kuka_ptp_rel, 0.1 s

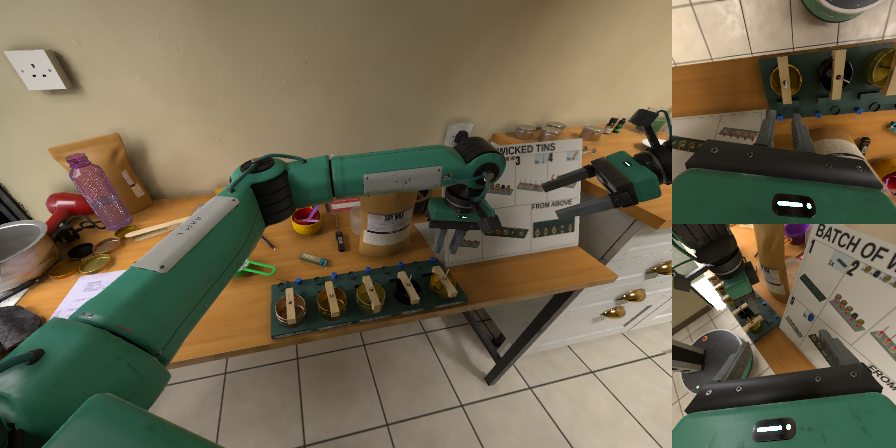R joints -61 135 54 72 164 -69 98, 697 -265 233, 3 77 -64, 100 -4 0, 100. L joints 91 5 -83 77 -93 96 -96, 619 -79 115, 4 -1 -100, -22 98 -1, 24. Torso joints 464. Base. Head 18 38. Camera 138 25 517, 75 24 -62, 31 -95 0

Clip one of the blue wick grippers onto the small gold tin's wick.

L: PTP_REL {A1 0.04, A2 0.19, A3 -0.14, A4 -0.10, A5 -0.44, A6 -0.51, A7 -4.19}
